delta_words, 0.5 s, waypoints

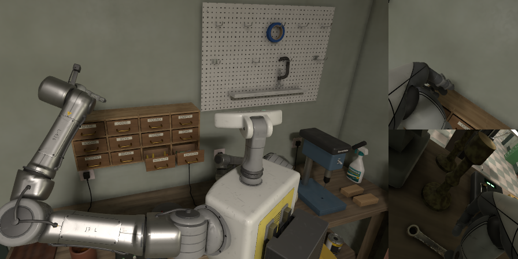R 179 979 1249, -6 99 15, 2 15 -99, 13, tips 16 30 122, 18 71 124, 7 47 80, -11 43 72. L -386 236 902, 45 43 78, 85 8 -53, 104, tips 9 10 133, 25 -112 135, 6 -113 135, -11 -113 131. Camera 1916, 0 39 92, 100 0 0

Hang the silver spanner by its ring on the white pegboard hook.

R left 10 down 57 away 1 tipnear 10 cw 1 tipright 3 close 1t500500500i500500500m500500500r501500500 L left 1 tipaway 0
